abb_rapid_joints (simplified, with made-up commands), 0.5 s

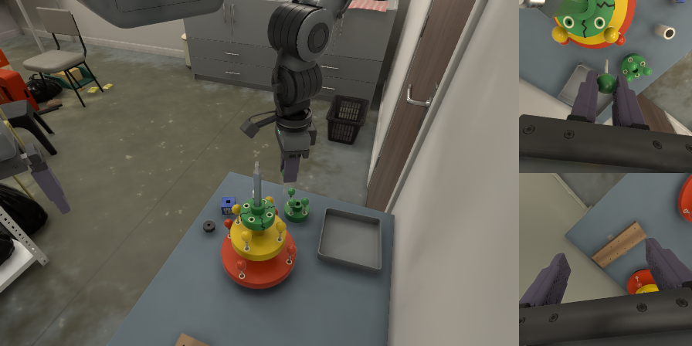R joints -28 129 11 126 -52 15 144, 376 -380 1149, 0 0 -100, 0 100 0, 94. L joints 102 11 -129 106 -52 2 -118, 407 62 1009, 0 0 -100, -87 50 0, 22. Torso joints 573. Base. Camera 744 -276 1429, -59 45 -67, 61 79 -1
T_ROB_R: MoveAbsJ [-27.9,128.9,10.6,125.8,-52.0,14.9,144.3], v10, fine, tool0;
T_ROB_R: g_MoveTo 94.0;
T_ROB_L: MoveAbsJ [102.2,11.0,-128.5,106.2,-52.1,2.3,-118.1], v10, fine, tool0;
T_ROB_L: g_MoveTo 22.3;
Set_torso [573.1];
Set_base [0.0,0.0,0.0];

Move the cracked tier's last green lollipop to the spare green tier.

T_ROB_R: MoveAbsJ [-28.0,128.9,10.7,125.8,-52.0,14.7,144.4], v10, fine, tool0;
T_ROB_L: MoveAbsJ [85.7,25.6,-125.4,107.0,-55.0,-13.9,-111.0], v300, fine, tool0;
T_ROB_L: g_MoveTo 16.4;
Set_base [-0.2,0.0,0.0];
